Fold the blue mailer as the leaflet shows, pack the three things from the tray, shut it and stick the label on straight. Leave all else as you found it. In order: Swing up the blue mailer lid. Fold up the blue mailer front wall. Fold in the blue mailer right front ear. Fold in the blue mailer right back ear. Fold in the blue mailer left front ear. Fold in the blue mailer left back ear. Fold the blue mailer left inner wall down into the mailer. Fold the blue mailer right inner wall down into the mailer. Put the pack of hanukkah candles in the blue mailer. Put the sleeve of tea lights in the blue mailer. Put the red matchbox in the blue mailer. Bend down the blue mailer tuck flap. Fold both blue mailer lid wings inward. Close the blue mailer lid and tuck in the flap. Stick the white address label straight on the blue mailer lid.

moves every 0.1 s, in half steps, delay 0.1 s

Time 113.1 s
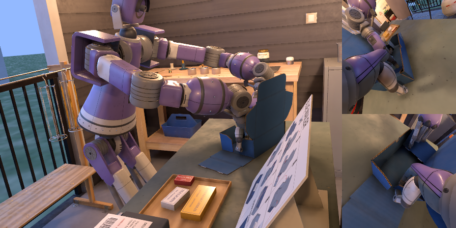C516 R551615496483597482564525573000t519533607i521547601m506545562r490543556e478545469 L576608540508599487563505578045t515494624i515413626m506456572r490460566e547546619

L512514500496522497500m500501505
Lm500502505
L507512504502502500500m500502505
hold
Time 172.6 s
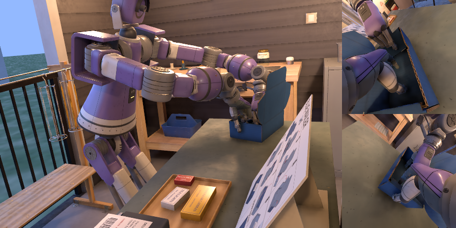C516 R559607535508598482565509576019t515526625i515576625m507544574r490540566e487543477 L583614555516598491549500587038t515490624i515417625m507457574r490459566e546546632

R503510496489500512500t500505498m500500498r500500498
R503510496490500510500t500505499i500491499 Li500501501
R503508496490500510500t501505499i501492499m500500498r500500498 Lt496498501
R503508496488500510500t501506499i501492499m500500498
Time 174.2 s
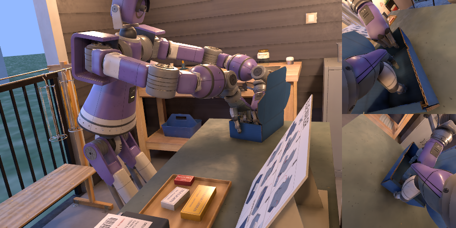C516 R558608534503597476564517575007t515533623i515567625m507545568r490541560e489542478 L583614555516598491550500587038t516489624i515417625m507457574r490459566e546546632

R503506495507500495500
R503506495507502497500t503522492i504477492m500499499r500501499 Lt498498501
Li500502501
Rt503524491i504476491m500499498
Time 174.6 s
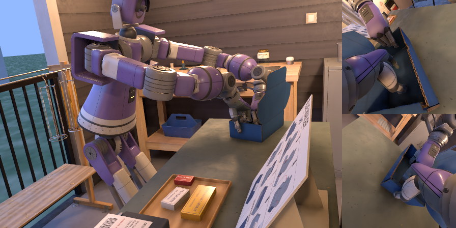C516 R558608534505598479565513575006t515534623i516566625m507545567r490542559e487543477 L583614555516598491550500587038t516489624i515417625m507457574r490459566e546546632

R503508496t503525490i503475490
Rt504526489i504474490r500500499 Lt499498500
Rt504527488
R503506496t504528488i505473489m500499499
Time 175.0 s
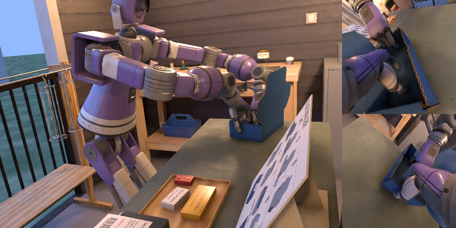C516 R558608534505598479565513575006t516534623i515565625m507545566r490542558e487543477 L583614555516598491550500587038t516489624i515417626m507457574r490459566e546546632

R503504496t504529487i505472488 Li500502500
R503502496502500498500t504530486i505471487m500499499r500500499
R503500496505500497500 Lt499497501
R503500496505500497500t505532485i506469486m500500499
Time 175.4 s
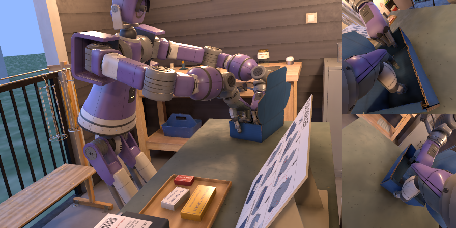C516 R558608534506598480565511575005t516535623i515565624m507545565r490542557e487543476 L583614555516598491550500587038t516490624i515417626m507457574r490459566e546546632

R503498496505500497500
R503498496505500497500t505534483i506468485m500500499r500501499
R502498498505500497500t504535482i506469484
R502498498505500495500t505536481i506470484 Lt499497500
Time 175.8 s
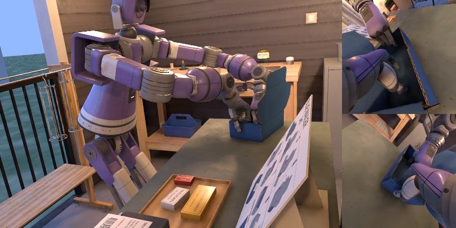C516 R558608533508598482565509576000t516537623i517557623m507547562r490543556e485544475 L583614555516598491550500587038t516489625i515417626m507457574r490459566e546546632

R502498498507500495500
Rt505536480i505476487 Li500502500
R504498499505500497500
R504498499505500497500
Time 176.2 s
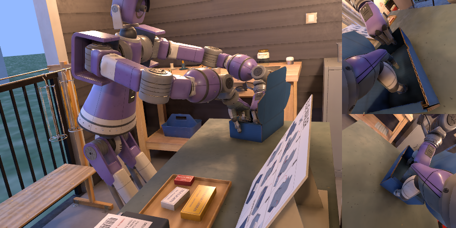C516 R558607533509598484565506576000t516537623i517555622m507547562r490543556e484544474 L583614555516598491550500587038t516489624i515417625m507457574r490459566e546546632

Li500502500
R504498501
hold
R504498499505500497500t504532483i504479489 Lt500497501
R502496498512500490500t503526488i503485493m500498500e481502484
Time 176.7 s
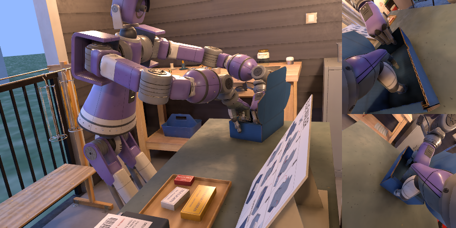C516 R558607533510598485565505576000t516537623i517555623m507547562r490543556e483545474 L583614555516598491550500587038t516489624i515417625m507457574r490459566e546546632

R501496496520500483500t503521491i502489496
R501496496524500480500t503518493i501492497
R501498496524500480500t502516494i500494498
R500506498519500485500t502514495i500495498 Li499502500
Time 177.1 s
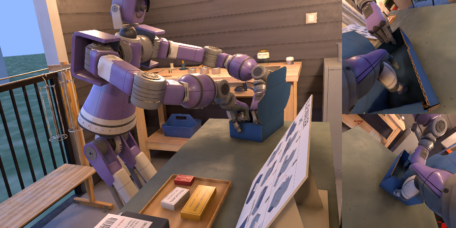C516 R557607533522598499565487575000t517537623i517557623m507546563r490543556e477548469 L583614555516598492550499587038t516489625i515417625m507457574r490459566e546546632

R502512498512500490500t502513495i500496498
R504518501t502512496
R504522501i500497499 Lt500496500
R504526501t502512496i500498499
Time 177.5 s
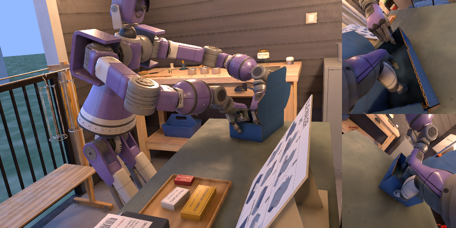C516 R557607533527596504564479574000t516536624i516557623m507546562r490543556e474550468 L583614555516598492550499587038t516490625i514417625m507457574r490459566e546546632

R504530501i500499500
R506534501499500504500t500511496i501496498
R506538501 Li501502501
R506540501497500505500i501496499
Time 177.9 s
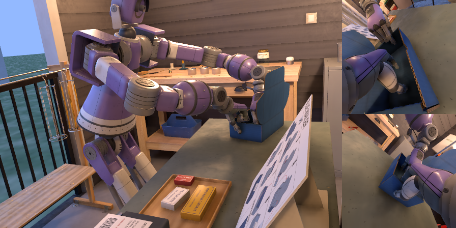C516 R558608533527596504564479574001t516535624i517556622m507546561r490543556e474550469 L583614555516598491550499587038t516490624i514417625m507457574r490459566e546546632

R504542501496500507500
hold
Ri500498499 Li502501500
Lt501495500
hold
R502540498t501515496i500496499 L503534505
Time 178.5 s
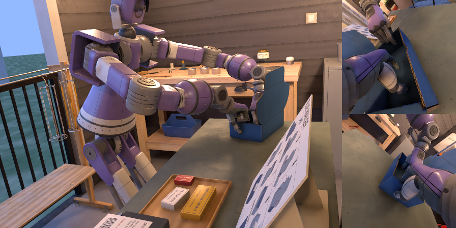C516 R558608533526597502564481575001t516534624i517555622m507546560r490543556e475550469 L583614555516598491550500587038t516490624i515417625m507457574r490459566e546546632

R502534498497500505500t501519493i501493497 L505512507
R500528498t501520493i501492497 L507486507
R500522500497500505500 L509458508
R500514500 L509436506498502500500t500501500
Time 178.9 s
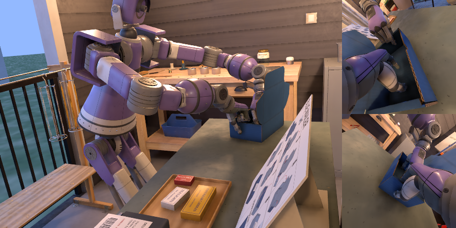C516 R558608533524597501564484575000t516535624i517554622m507546560r490543556e476549469 L584610556515598491550500586033t516485624i516418625m507457574r490459566e546545634

R500508500497500504500 L503436507t499504500i499499500e502464519
R500504500497500504500 L499436506498500500500e502462521
R502502502 L495432507498500498500
Rt501519493i502489495 L492432509497500495500
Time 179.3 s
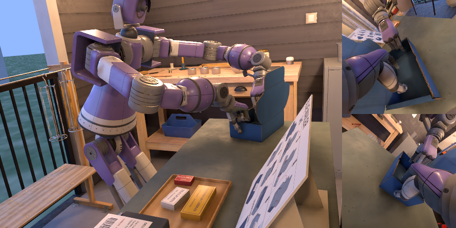C516 R558607533522598499564486575000t516536624i516556623m507545561r490543556e476549469 L584595558517598490551500586037t515489624i515418626m507457574r490459566e546537638

R500504500t501518494i502488495 L493458505
L498486502
hold
hold
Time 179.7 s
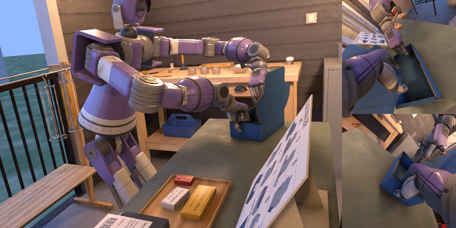C516 R558607534522598499564486575000t516537624i516556623m507545562r490543556e476549469 L583589558518598489551500586037t515489624i515417626m507457574r490459566e546535641

hold
hold
L500506500
hold
hold
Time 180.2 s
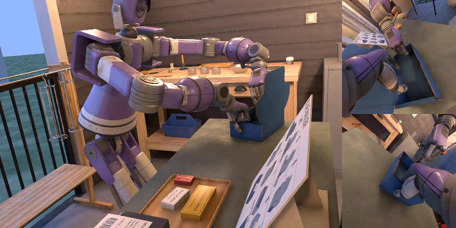C516 R558607533522598499564486575000t516537624i516556623m507545562r490543556e476548469 L583590558518598489551500586037t515489624i515417626m507457574r490459566e546535641

L500504500
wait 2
R499504485500498500500 L502494509496496499500
R500504467500494500500 L507488516491494496500
R500504437500488500500 L508484522489492496500
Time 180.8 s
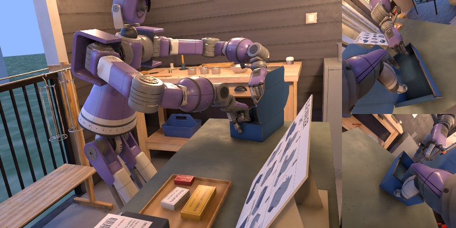C516 R558607531522597499563486577000t515537624i516556623m507545562r490543556e475548468 L584588560520597486549502587037t515489624i515417626m507457574r490459566e545535644

R501504414500482502500 L508484520489492496500
R501506394500478502500 L508484520489492496500
R502504388502478500500 L508484520489492496500
R501504390502478500500 L508484520489490496500
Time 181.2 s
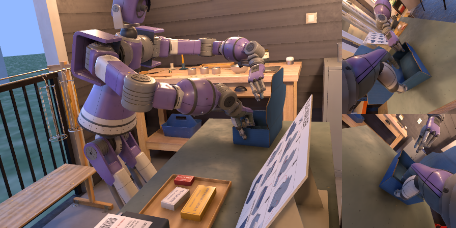C516 R558607511522598502552487585000t515537624i516556623m507545561r490543556e470547464 L586585564524595479544508589037t515489624i515417626m507457574r490459566e542535651

R501504402502480500500 L508484520489490496500
R500504427500484500500 L508484520489492496500
R501504451500490502500 L508484520489492496500
R500504478 L506492513
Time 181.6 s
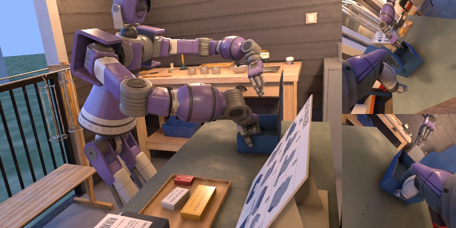C516 R559607495522597505542486590000t515537624i516556623m507545561r490543556e470549465 L587581568529592474538514591037t515489624i515417625m507457574r490459566e538535657

hold
R500504498500500500500
hold
hold
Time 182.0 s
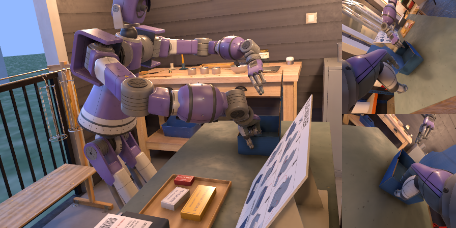C516 R559607494522597505541486590000t515537624i516556623m507545561r490543556e470549465 L588581569529592473538515591037t515489624i515417626m507457574r490459566e538535658

hold
hold
R500504500 L500500498
L500498498
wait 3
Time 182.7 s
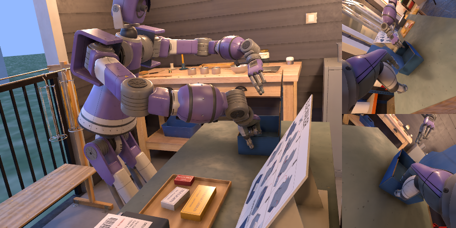C516 R559607494522597505541486590000t515537624i516556623m507545561r490543556e470549465 L588580568529592473538515591037t515489624i515417626m507457574r490459566e538535658

R500502500t501509497i501493497
R500500500t501500500i500499500
R500498500t500499500i500501500
Rt500499500i500502500
R500498500t500499500i500502500
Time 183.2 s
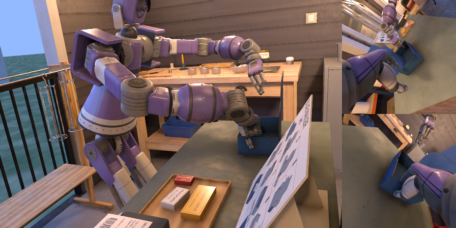C516 R559607494521598505541486590002t515535624i516558624m507545562r490543556e470549465 L588580568529592473538515591037t515489624i515417626m507457574r490459566e538535658

Rt500498500i500502500m500500499
Rt500490500i499508501m500500503r500498504
Rt500491500i499509501m500499505r500498506
Ri499507501m500498508r500498507
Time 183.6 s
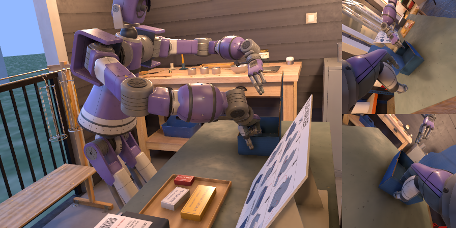C516 R559607494521598505541486590013t515527624i515566624m507544565r490541560e470549465 L588580568529592473538515591037t515489624i515417626m507457574r490459566e538535658

Rm500499508r500499505
R498500502r500499504
Rm499501506
hold
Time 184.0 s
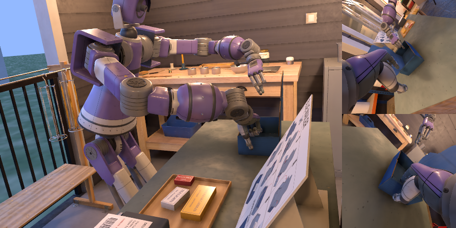C516 R558606494522597505541486590015t515525624i515569625m506543572r490540566e469549465 L588580568529592473538515591037t515489624i515417626m507457574r490459566e538535658

Rm499501505
Rm500501506
Rm500502506
R498488500499504504500
R496458497498514508500m500502505e493466484
R496434491500524510500m500501502e484450476
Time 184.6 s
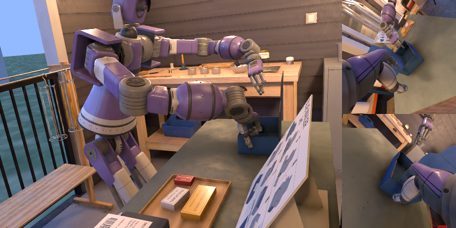C516 R558602494519598504546487588016t515525624i515569625m506544578r490540566e468546463 L588581568529592473538515591037t515489624i515417626m507457574r490459566e538535658

R487428483500528510500m500500499e479446473
R479432473500530512500m500500498e471452474 Le500494500
R472438464502530513500m500499498
R473448462501532515500m500499498
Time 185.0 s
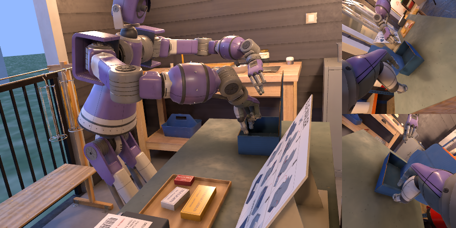C516 R554588489512599501564492576016t515525624i515569625m506544576r490540566e462535458 L588580568529592473538515591037t515489624i515417626m507457574r490459566e538534658

R476466467501532515500m500499498
R479472471502532513500
R479476471502530513500
R484480478500524510500
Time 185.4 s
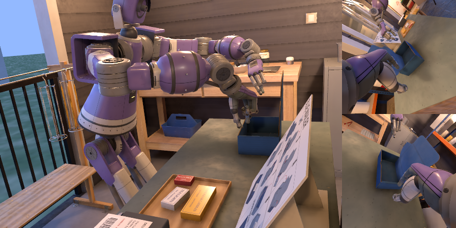C516 R549581482503600500580498560016t515525624i515569625m506543574r490540566e457530455 L588580568529592473538515591037t515489624i515417626m507457574r490459566e538534658

R492490488
R498500498500504502500
hold
hold
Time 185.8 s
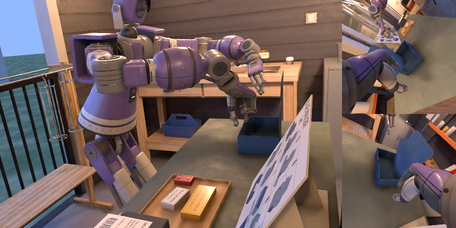C516 R548580481500600500583500555016t515525624i515569625m506543574r490540566e456529455 L588580568529592473538515591037t515489624i515417626m507457574r490459566e538534658

Rt500499500i500502501
Rt500491501i500511502m499501511r500499505
Rt500478502i502523502m498510532r499502526
Rt500470500i504530499m498538547r497529551
Rt501473497i502523497m498559536r497557548
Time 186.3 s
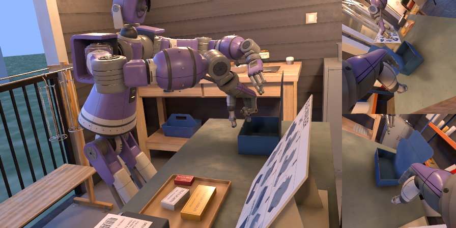C516 R548580481500600500583500555054t515504626i517592627m504555609r489543597e456529455 L588580568529592473538515591037t515489624i515417626m507457574r490459566e538534658

Ri504514497m500551516r499557526
Rt500492498m500524501r500533506
Rm500509499r500516498
Rt500499500i501500500r500509498
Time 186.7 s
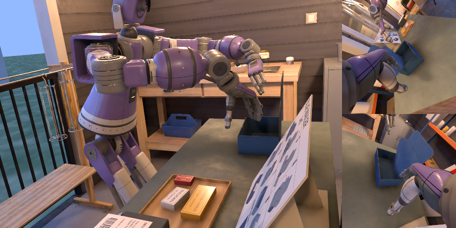C516 R548580481500600500583500555096t515487623i521606624m504604625r488600623e456529455 L588580568529592473538515591037t515489624i515417626m507457574r490459566e538534658

hold
R487504485500508500500t500505501i500495501m500492500r500496499
R463510458500524500500t500511501i500489501m500487500r500489500
R443518438500536500500t500513501i500485501m500487500r500488500e428492482
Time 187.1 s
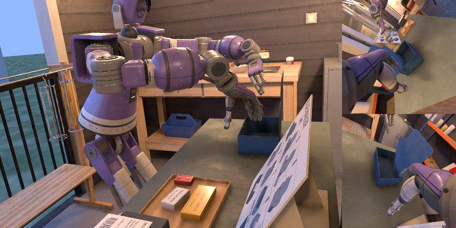C516 R544581477500600500587500549092t515492624i521600625m504598625r488600621e451529453 L588580569529592473538515591037t515489624i515417626m507457574r490459566e538534658

R436520432500538500500t500512501i500488500m500487501r500488500e420490484
R436518430500540500500i500495500m500494501r500495500
R438518431500540500500i500495500m500495500r500495500
R440520433500540500500t500502498r500496500
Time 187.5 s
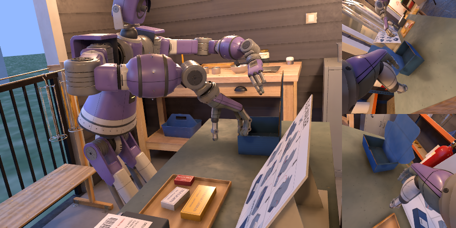C516 R531585463500600500598500522068t515504625i521588625m504587626r488589622e435528451 L588580568529592473538515591037t515489624i515417626m507457574r490459566e538534658

R438522431500540500500t500499500m500498500
R438520433500538500500t501514500i500490500m500494500
R438520431500540500500t500503500i500499500m500499500
R440518431500540502500i500502500m500501500
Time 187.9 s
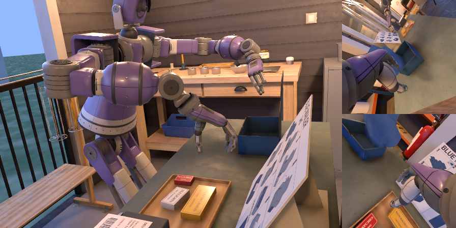C516 R518589448500600500600500493054t515512625i521580626m504583625r488586622e421528451 L588580568529592473538515591037t515489624i515417626m507457574r490459566e538534658

R440518433500540502500
R438518433500540500500
R438520433500538500500
R452516446498530500500
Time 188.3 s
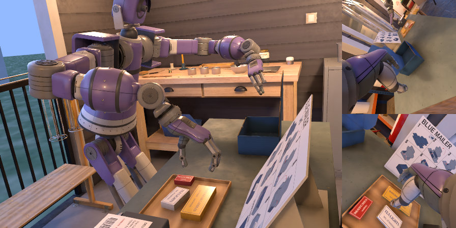C516 R505593434500600501593500464061t515508625i521585626m504585625r488586622e411527454 L588580568529592473538515591037t515489624i515417626m507457574r490459566e538534658

R477508473
hold
hold
hold
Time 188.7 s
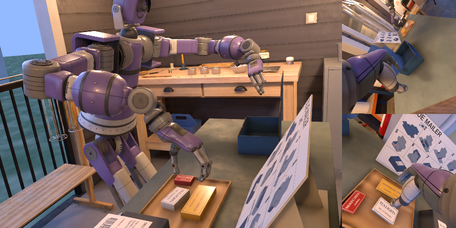C516 R503594430500600500591500458061t515508625i521585626m504585625r488586622e409527454 L588580568529592473538515591037t515489624i515417626m507457574r490459566e538534658

R500500500
R502504498t500501500i500498500m500498500r500498500
R511526494t500503500m500499500
R520550490t501510499i500494499m500497499
R522564490t500501500i500499500m500499500
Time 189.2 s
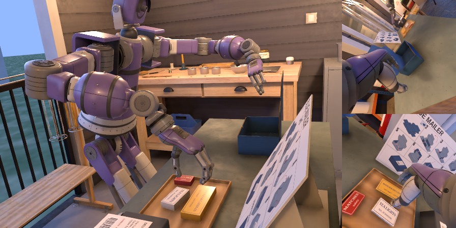C516 R505599429500600500591500459055t515512625i521582625m504583625r488584622e413529453 L588580568529592473538515591037t515489624i515417626m507457574r490459566e538534658

R518562491i500501500e536512493
R509560496
R504548499
R498532502i500501500
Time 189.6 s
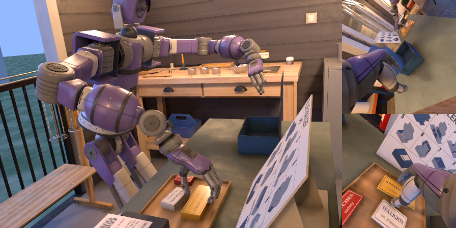C516 R507612428500600500591500459057t515511625i521583625m504583625r488584622e419531452 L588580568529592473538515591037t515489624i515417626m507457574r490459566e538534658

hold
hold
Rm500501500
Rt500502500i500497500m500497500r500497500
Rt500504500i500495500m500495500r500495500
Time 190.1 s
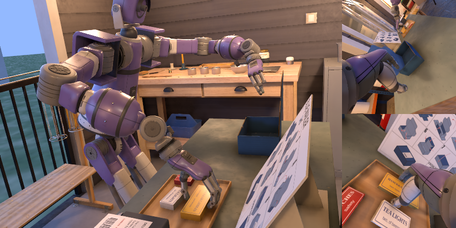C516 R507613428500600500591500458057t515511625i521583625m504583625r488583622e419532452 L588580568529592473538515591037t515489624i515417626m507457574r490459566e538534658

Ri500495500r500495500
Rt500504500i500495500m500495500r500495500
Rt500504500i500495500m500495500r500495500
Rt500499500i500500499m500498500r500495500
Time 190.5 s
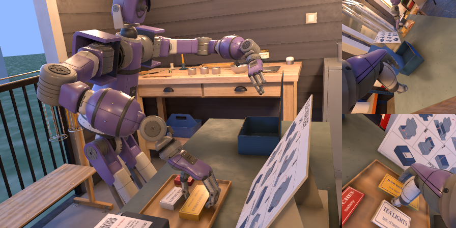C516 R507613428500600500591500459049t515513625i521577625m504578626r488577622e419532452 L588580568529592473538515591037t515489624i515417626m507457574r490459566e538534658

Rt500505500i500498500r500499500
Rt500511498i500496499m500499499
Rt500515498i500493500m500498499r500499500
Rm500497499
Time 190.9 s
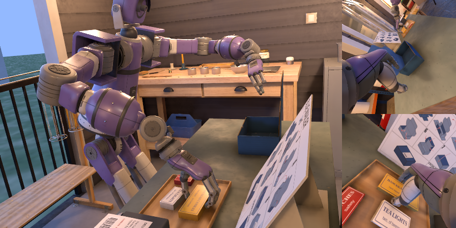C516 R507613428500600500591500458048t515515624i521577625m504578625r488577622e419532452 L588580568529592473538515591037t515489624i515417626m507457574r490459566e538534658

Rt500514498i500491499m500495499
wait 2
R495466503
R488430508
R491408516
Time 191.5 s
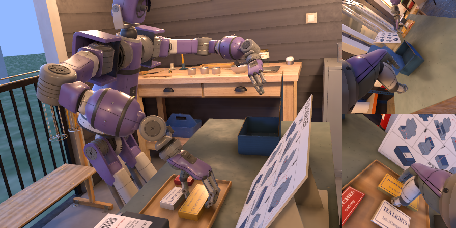C516 R506608428500600500591500459047t515514624i521577625m504577625r487577622e415530453 L588580568529592473538515591037t515489624i515417626m507457574r490459566e538534658

R501416527
R521430539
R541450551502498500500
R559472563
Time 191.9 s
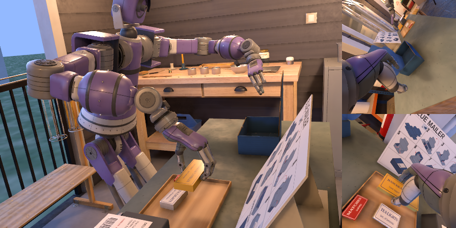C516 R508592435500600500591500459047t515514624i521577625m504577625r487577622e414527453 L588580568529592473538515591037t515489624i515417626m507457574r490459566e538534658

R568488570500496500500
R573496574e569504489
R577498576500496500500
R577498574
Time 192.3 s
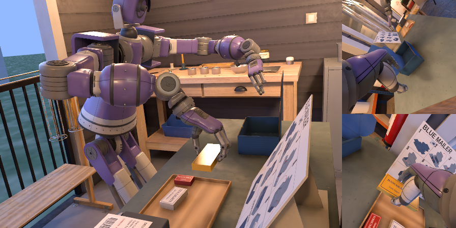C516 R522590450500600500592500461047t515514624i521577625m504577625r487577622e428528451 L588580568529592473538515591037t515489624i515417626m507457574r490459566e538534658

R577500576500496500500
R577500576
R576500578e593506512
R572500579500498500500e590504518
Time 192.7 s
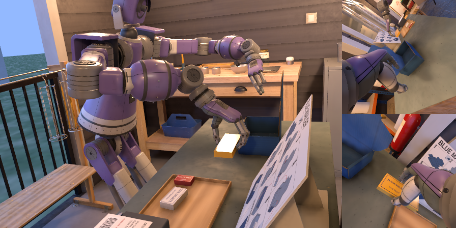C516 R538590466500600500593500463047t515514624i521577625m504577625r487577622e446531452 L588580568529592473538515591037t515489624i515417626m507457574r490459566e538534658

R567500583e587506523
R564500590e588510530
R559502591500498500500e583510535
R557502595e584508541
